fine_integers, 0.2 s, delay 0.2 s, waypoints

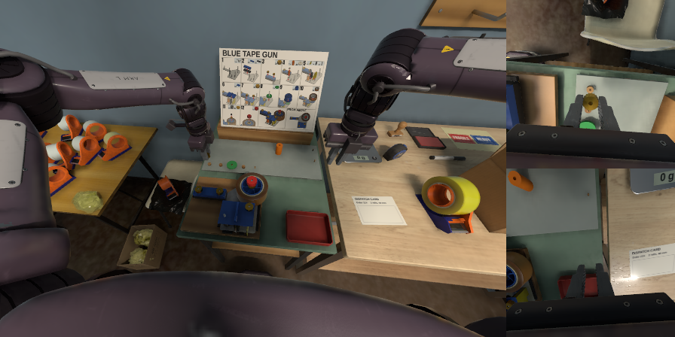R 484 -206 1043, 0 0 -100, 0 -100 0, 16. L 563 238 933, 0 0 -100, 100 0 0, 24. Base. Head 6 53. Camera 131 7 1437, 60 6 -80, 10 -100 0
48410,-20610,104250,-31390,-8,16,1620,56318,23818,93275,22186,22189,-5,2365,0,0,0,990,9181

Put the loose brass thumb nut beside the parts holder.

48379,-20618,104272,-31349,-221,-30,1620,56235,23746,91678,22237,22180,-55,1456,-12,-40,2,1009,9182
